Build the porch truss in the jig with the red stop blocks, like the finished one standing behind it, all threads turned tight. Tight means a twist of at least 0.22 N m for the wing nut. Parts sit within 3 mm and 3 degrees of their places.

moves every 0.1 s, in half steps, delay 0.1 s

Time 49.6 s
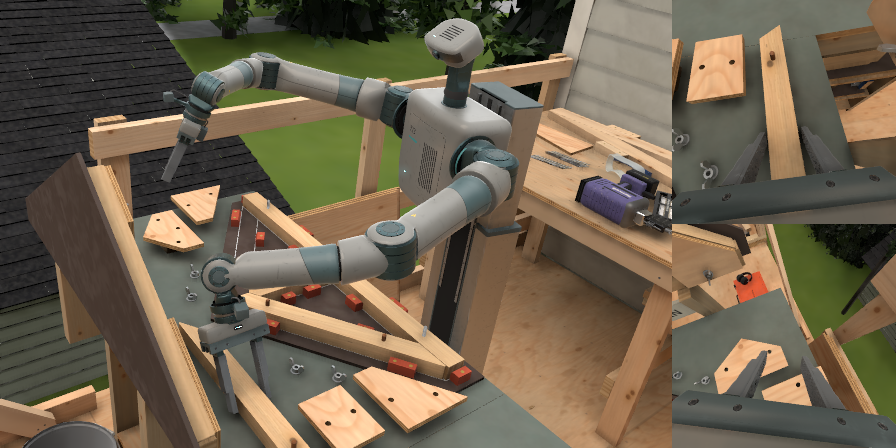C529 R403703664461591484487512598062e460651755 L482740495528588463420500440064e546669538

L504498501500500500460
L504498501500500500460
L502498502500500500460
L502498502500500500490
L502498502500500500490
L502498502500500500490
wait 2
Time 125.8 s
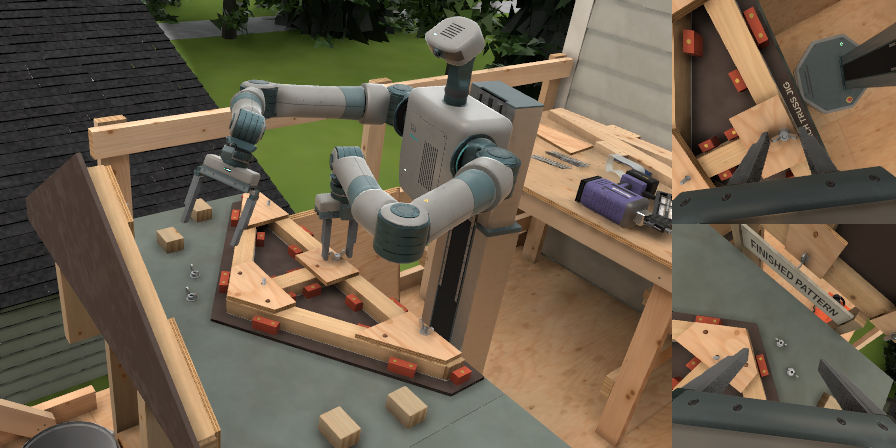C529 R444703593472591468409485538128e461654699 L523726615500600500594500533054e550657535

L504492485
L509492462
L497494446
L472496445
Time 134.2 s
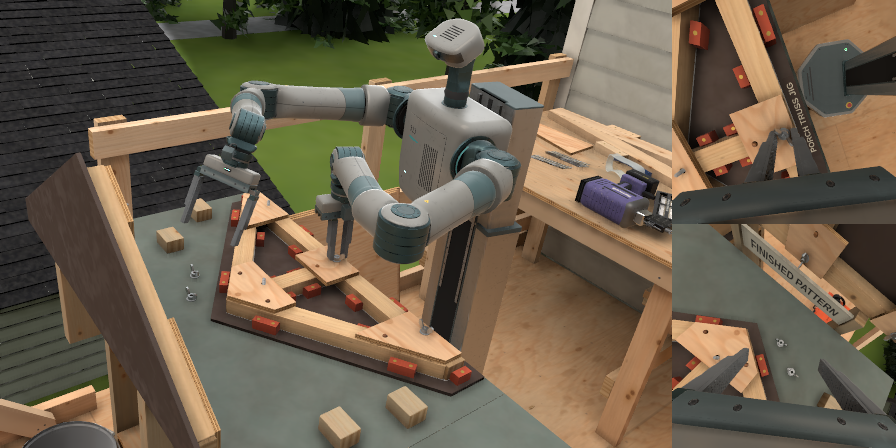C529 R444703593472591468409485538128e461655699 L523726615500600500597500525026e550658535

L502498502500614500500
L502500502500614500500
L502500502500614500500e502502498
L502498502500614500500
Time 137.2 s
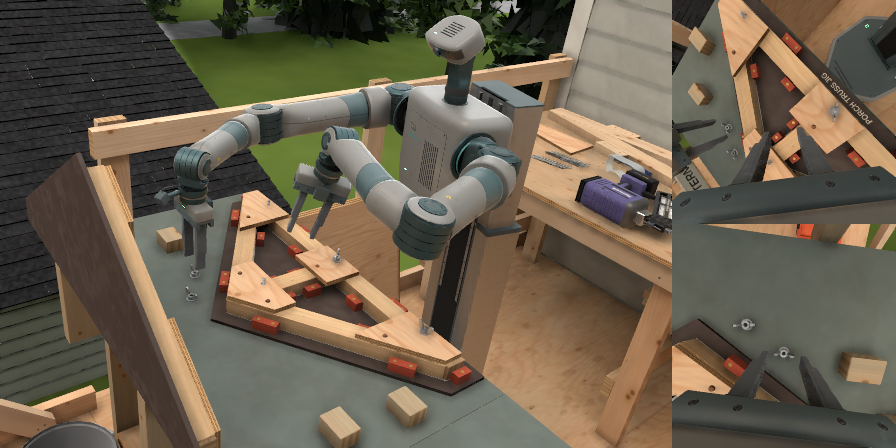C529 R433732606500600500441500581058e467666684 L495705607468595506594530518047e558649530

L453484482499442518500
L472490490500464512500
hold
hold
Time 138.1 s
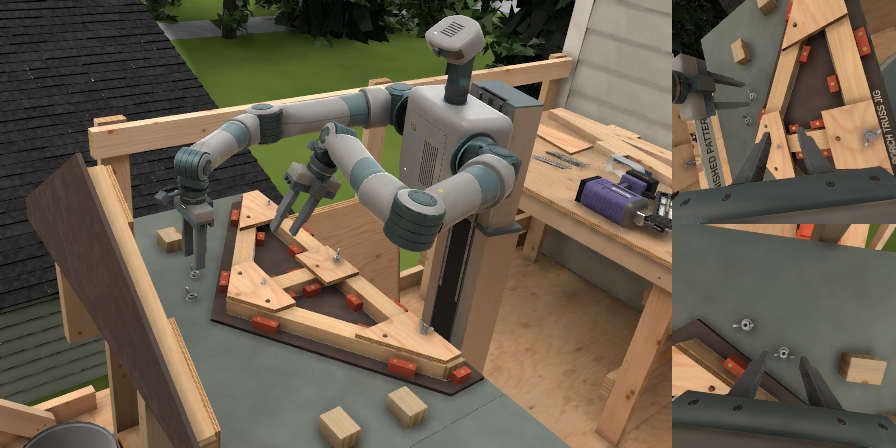C529 R433732606500600500441500581058e467666684 L487703603458591494579539547047e555648533

Re503484492
Re501466496
Re501456494
Re503462492 Le500506500
Re505464489 Le500498500
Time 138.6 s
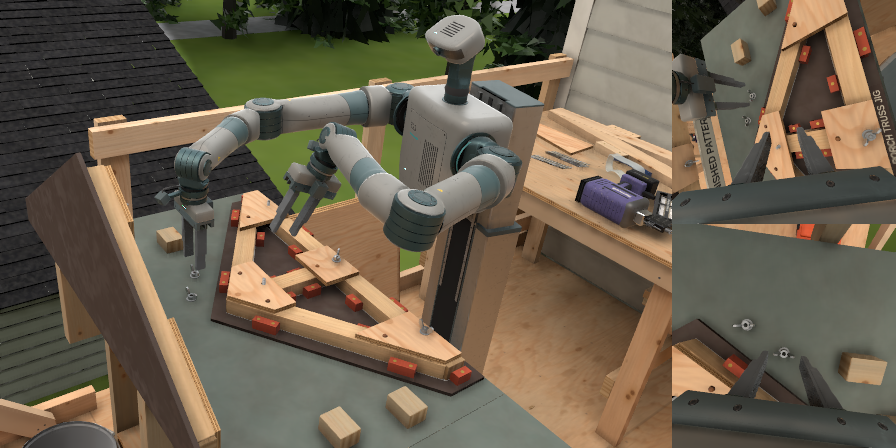C529 R433732606500600500441500581058e467661684 L487704603458591494579539547047e555648533

hold
hold
hold
hold
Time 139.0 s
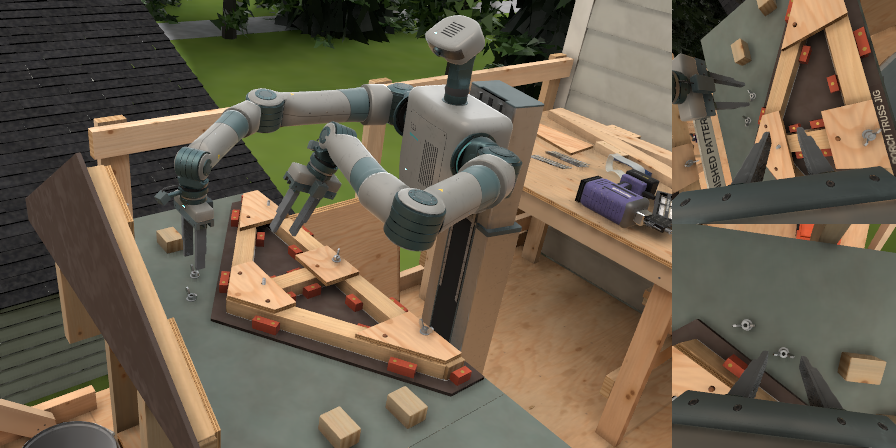C529 R433732606500600500441500581058e467656684 L487703603458591494579539547047e555647533

R502520502
R502540502
R503552504
R500546502
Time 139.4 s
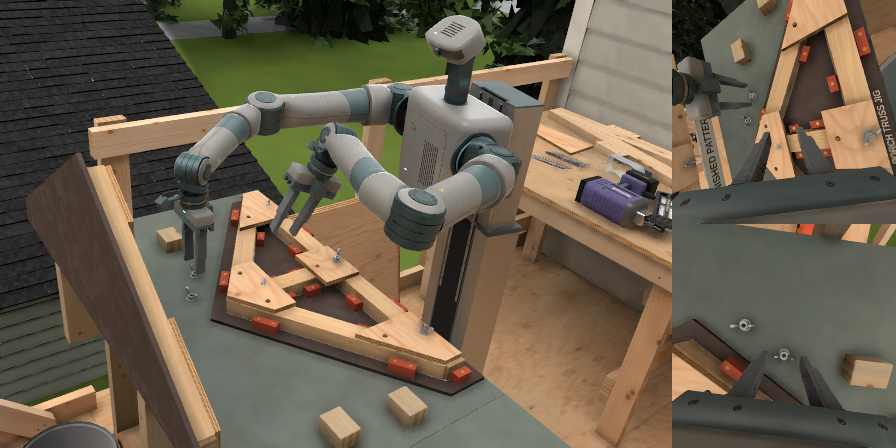C529 R433738605500600500441500581058e467660683 L487703603458591494579539547047e555647533

R501528504
hold
hold
R502498502500500500460
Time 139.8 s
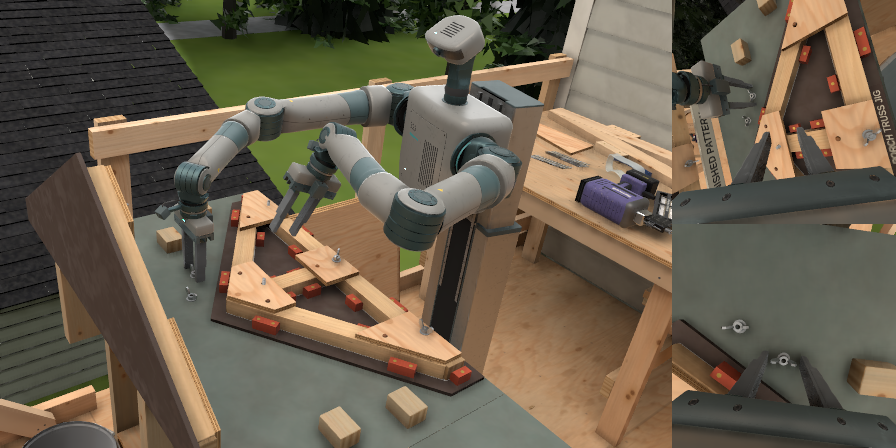C529 R433741606500600500441500581058e467662683 L487703603458591494579539547047e555647533

R502498502500500500460
R502498502500500500460
R502498502500500500490
R503498504500500500490
R503498504500500500490
hold
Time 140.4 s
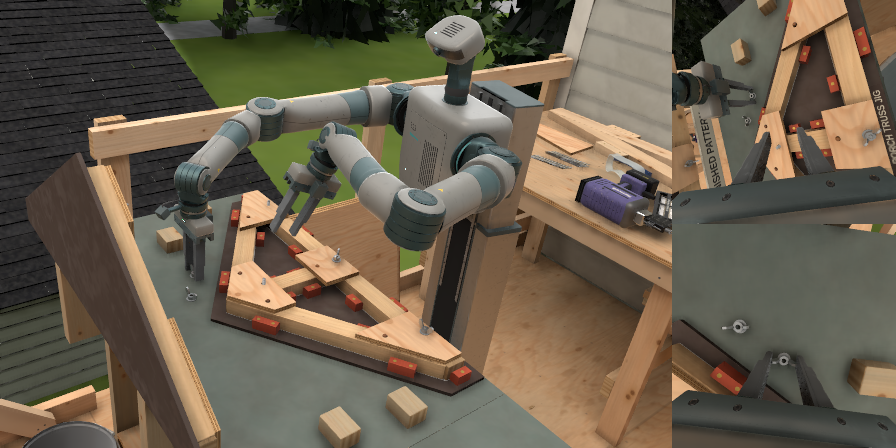C529 R433742606500600500441500581043e467662683 L487703603458591494579539547047e555647533

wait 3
R500466502
R500430502
R503392506498496500500e498434502
R508378515500490500500e498428516
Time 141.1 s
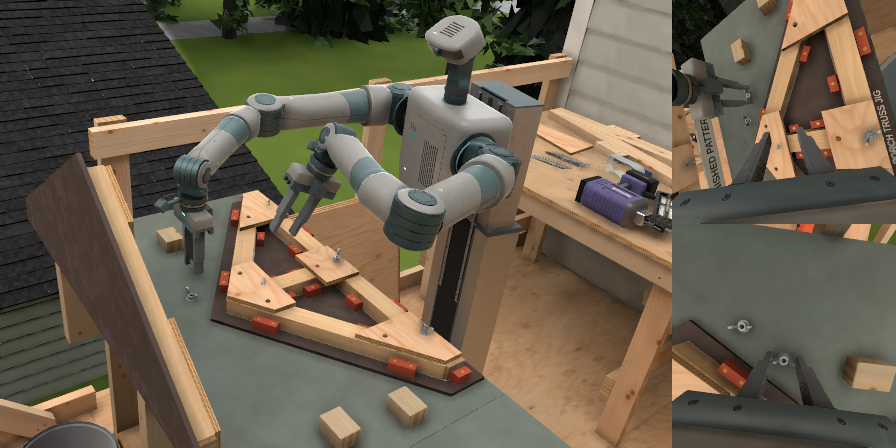C529 R433732605500600500441500581043e467656684 L487703603458591494579539547047e555647533

R522390541500468500500
R538416571500442500500
R550452598500420498500
R556476613500410498500
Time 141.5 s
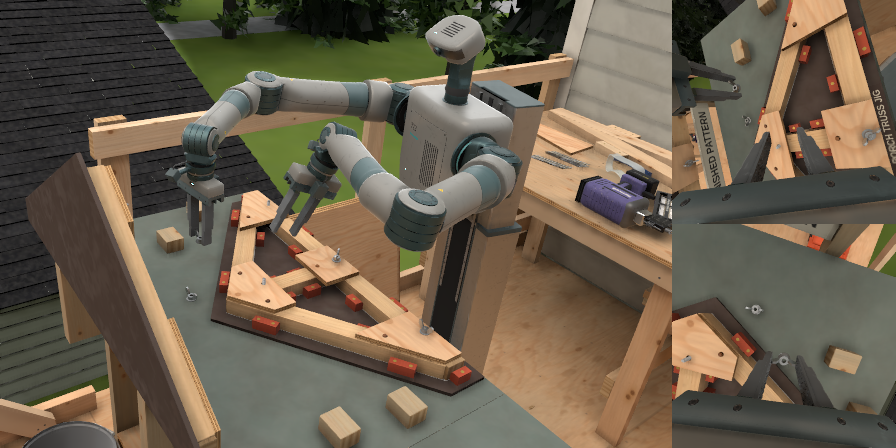C529 R438716615499600500420499560043e462645698 L487703603458591494579539547047e555647533

R559494617502404498500
R561498617502404498500
R561500617502402498500
R561500617502402498500
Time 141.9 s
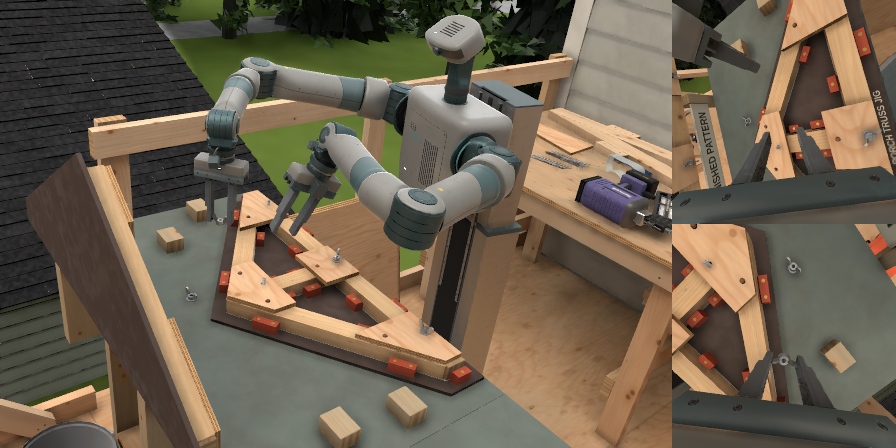C529 R448716635499600499400499507043e458644720 L487703603458591494579539547047e555647533

R561500617502402498500
R561502617502402498500e501506611
R561502617502402498500e507504606
R561500617502402498500
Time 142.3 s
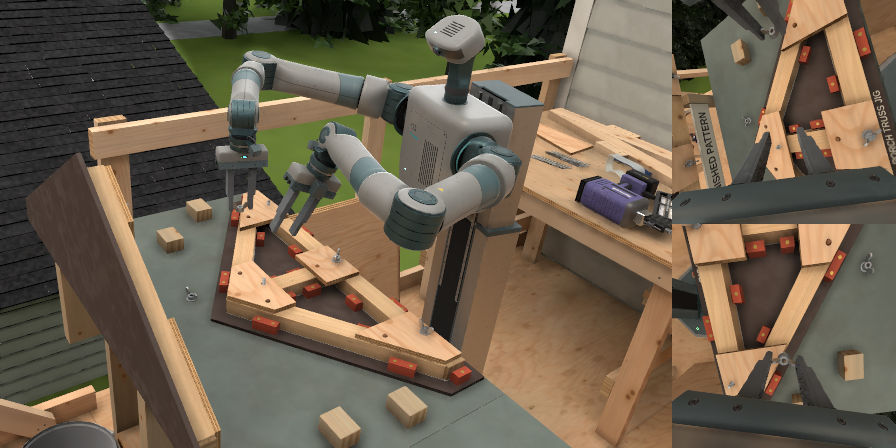C529 R457716652499600499410499457043e457645736 L487703603458591494579539547047e555647533

R560500615502404498500
R560502613502406498500
R555510603502412498500
R547518588502424500500
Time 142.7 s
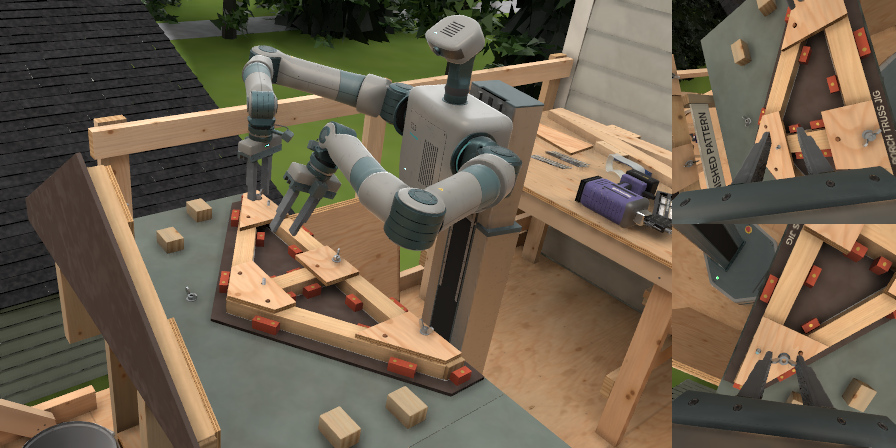C529 R468716674500600499453499412043e461647759 L487703604458591494579539547047e555647533

R533528562502448500500
R519530536502470500500e508516527
R510522515
L502498500
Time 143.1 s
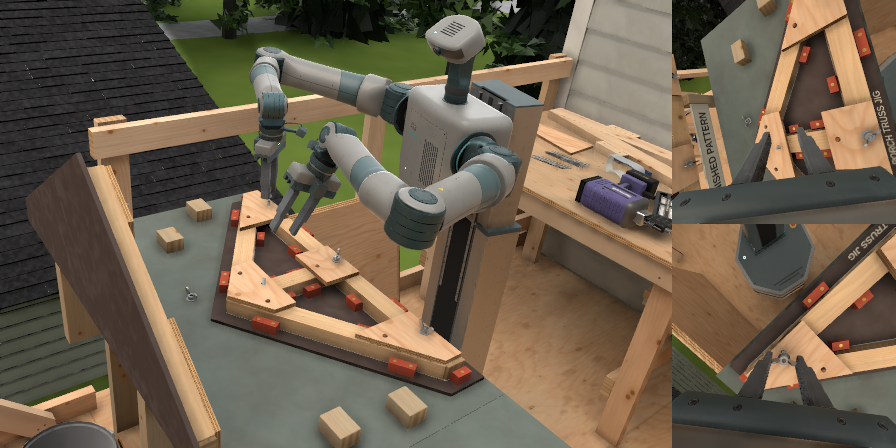C529 R472721683500600500476500403043e463650767 L487703604458591494579539547047e555647533

R504502499
hold
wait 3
R502498498
R504500497
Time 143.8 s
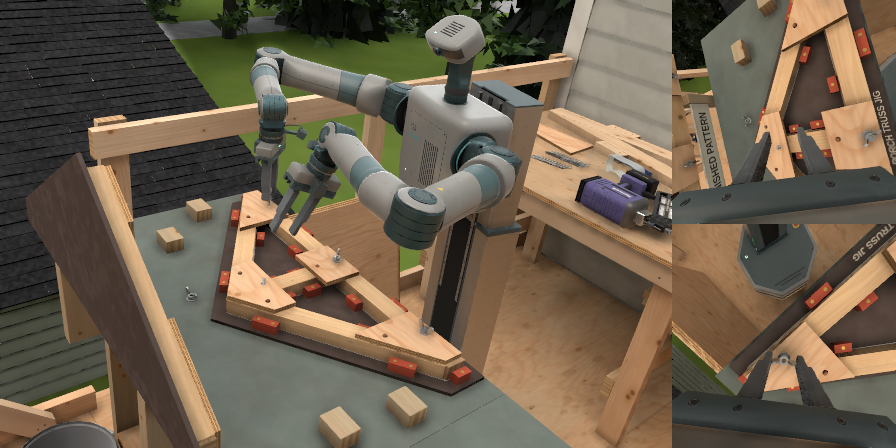C529 R472721682500600500476500403043e463650767 L487703604458591494579539547047e555647533

hold
hold
R502498500
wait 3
R504500499
R504504499
R504508499
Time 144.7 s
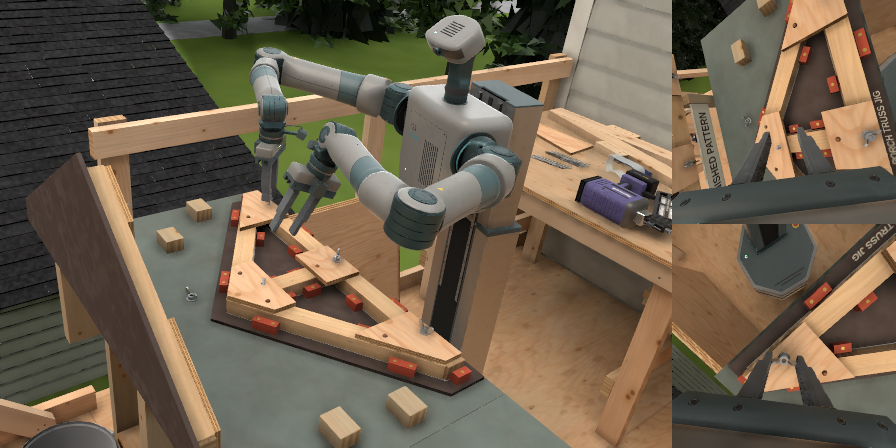C529 R472722682500600500476500403043e463650766 L487703604458591494579539547047e555647533

R502512500
R502514500
R502514500
R502512500500502500500
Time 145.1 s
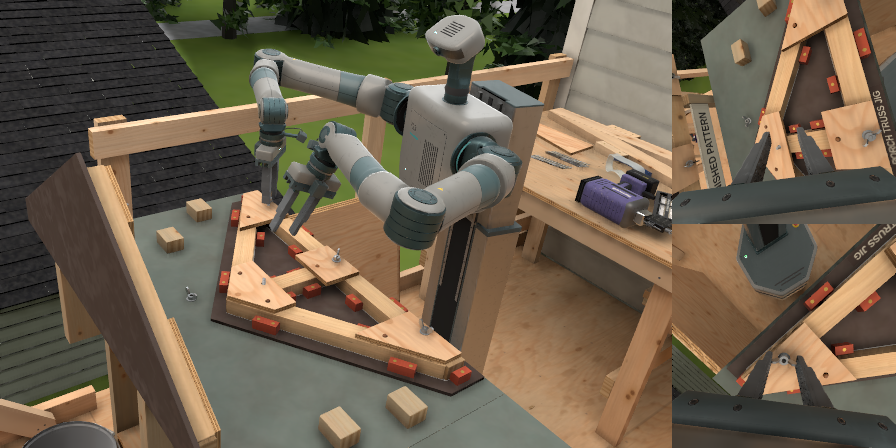C529 R472724682500600500476500403043e463651766 L487703604458591494579539547047e555647533

R502506500500516500500
R502502500500534500500
R502498500500568500500
R502498500500598500500e500498498
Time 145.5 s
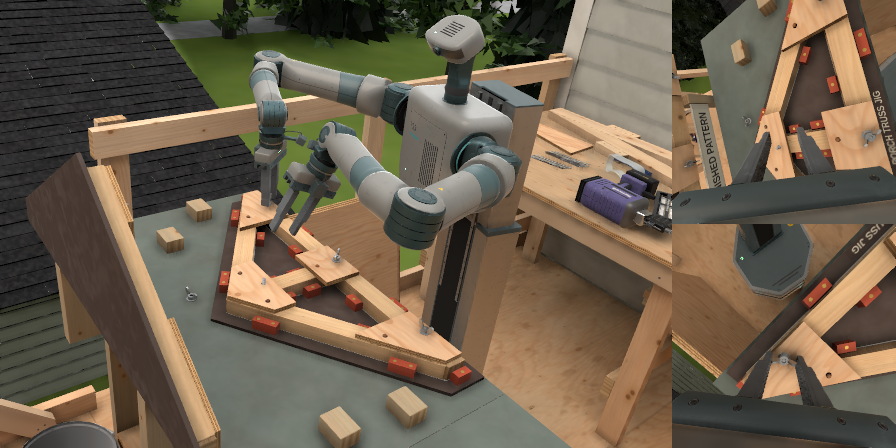C529 R472726682500600500464500407043e463653766 L487703604458591494579539547047e555647533

R502498500498620500500
R502498500498626500500
R502498500500620500500e500496498
R502498500500604500500
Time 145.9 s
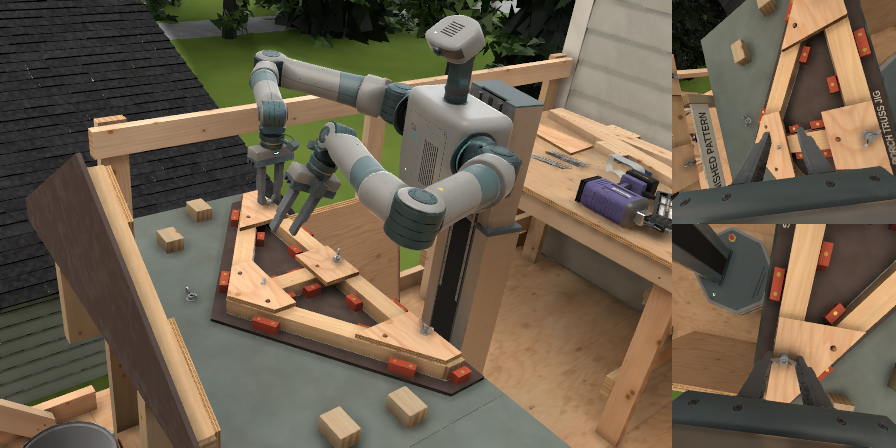C529 R472726682500600500413500452043e463652766 L487703604458591494579539547047e555647533

R502498500498570500500
hold
hold
R502498500500502500500
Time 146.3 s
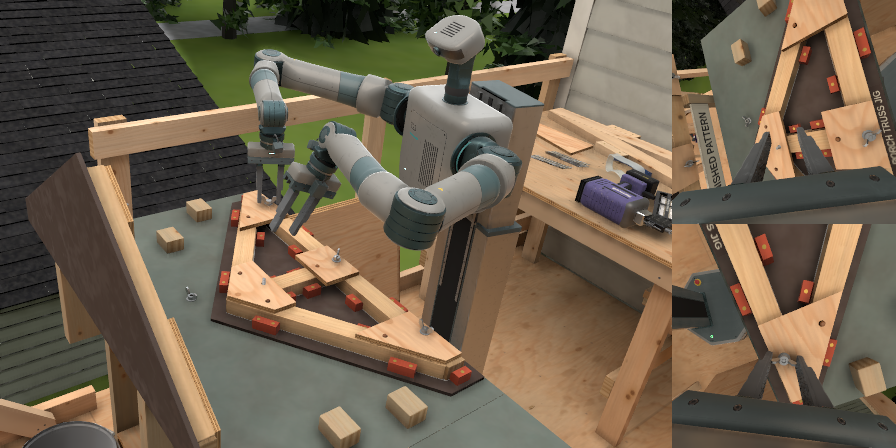C529 R472726682500600499401500489043e463652767 L487703604458591494579539547047e555647533

hold
R502498500500500500511
hold
hold
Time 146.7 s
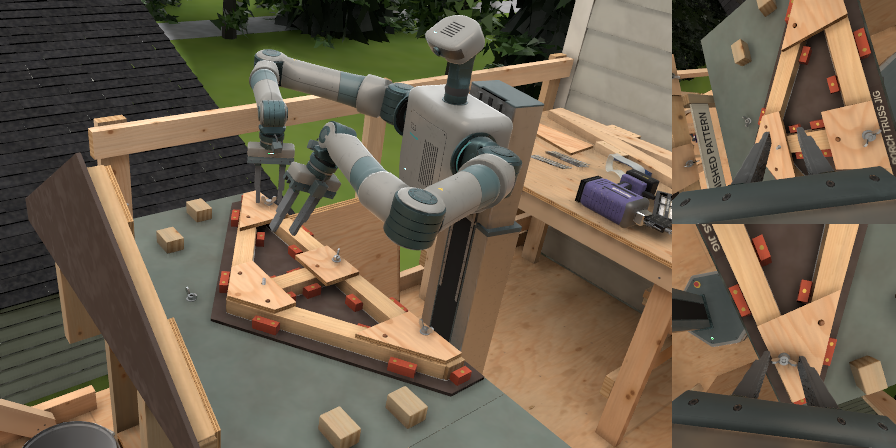C529 R472726682500600499401500489054e463652767 L487703604458591494579539547047e555647533

R502496500
R501494496
R500494474
R495494452
R474496447
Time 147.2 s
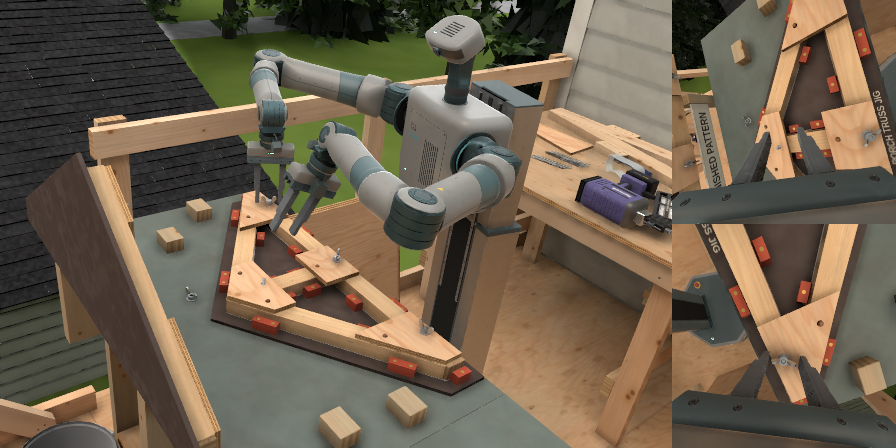C529 R472725680500600499401500489054e462652763 L487703604458591494579539547047e555647533

R450496459
R440498486500496500500
R443498510500490502500e503496506
R456498532500488502500
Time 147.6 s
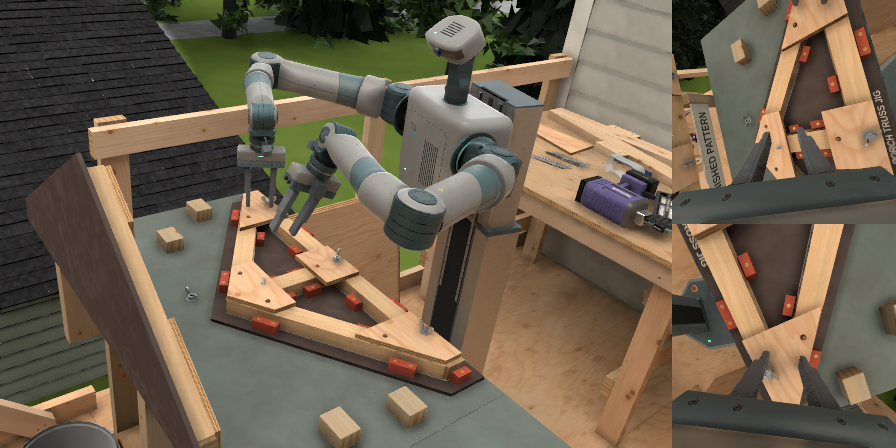C529 R464725673501600499401501488054e461652759 L487703603458591494579539547047e555648533

R469498541500486502500
R486498546500486500500
R497500549500486500500
R515500550500486500500
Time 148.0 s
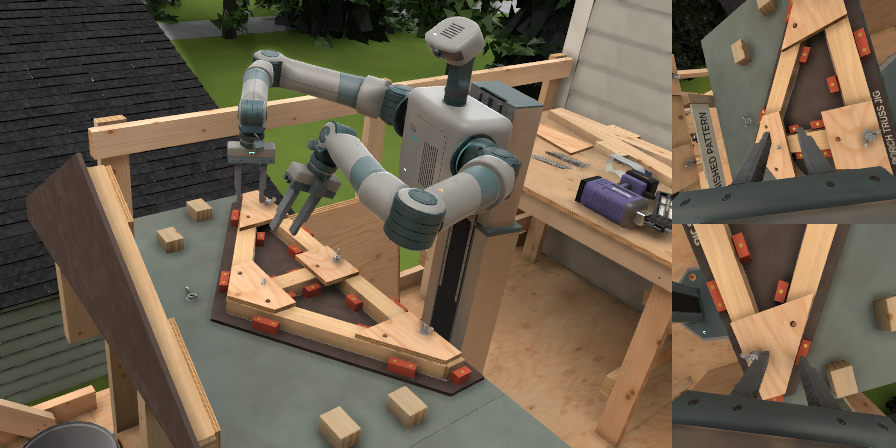C529 R459725680500600499402500479054e463652767 L487703604458591494579539547047e555648533

R532498544500484502500
R548498524500484502500
R556498498502486500500
R553498474502486500500
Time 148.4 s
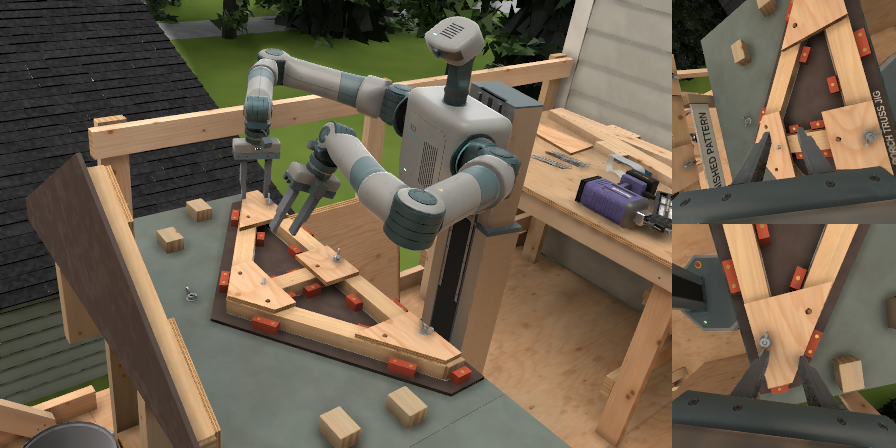C529 R463725687500600499404499471053e465652771 L487703604458591494579539547047e555648533

R543498460502486498500
R531498449500484500500
R518498443500486498500e479494438
R502498441500486500500
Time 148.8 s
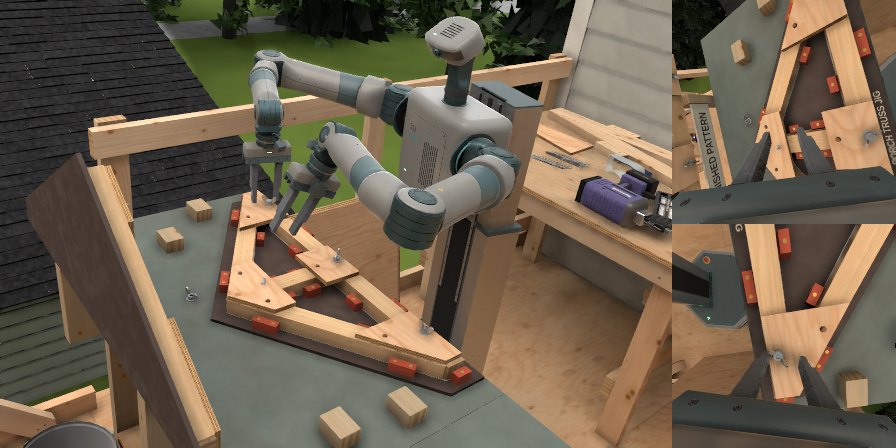C529 R470725680500600500407500462054e462652763 L487703604458591494579539547047e554648533

R484500446500486500500
R465500463498486500500
R451498485498486500500
R451498509498486500500
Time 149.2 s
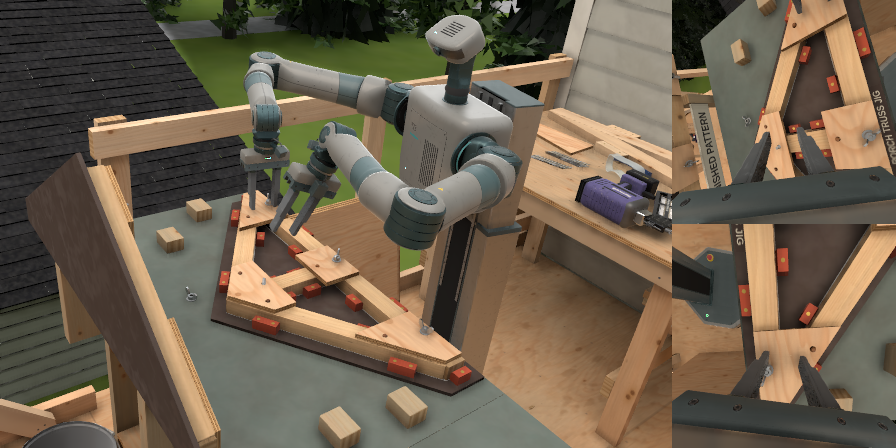C529 R467725672500600500411500455054e460652756 L487703604458591494579539547047e555647533

R459498526500486500500
R471500538500486500500
R480498545500486502500
R497500551500486502500
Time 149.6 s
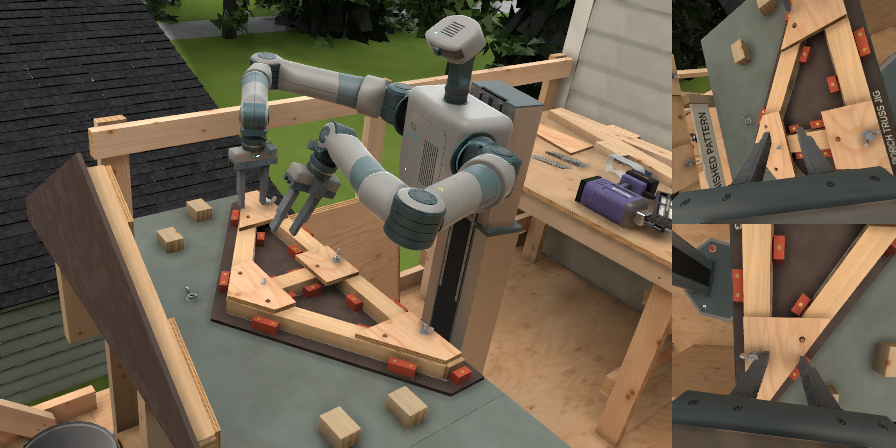C529 R460725676501600500415501447054e461652762 L487703604458591494579539547047e555647533

R515500552500486502500
R537500537500486500500
R553498519500484500500e506494511
R560498496502484500500
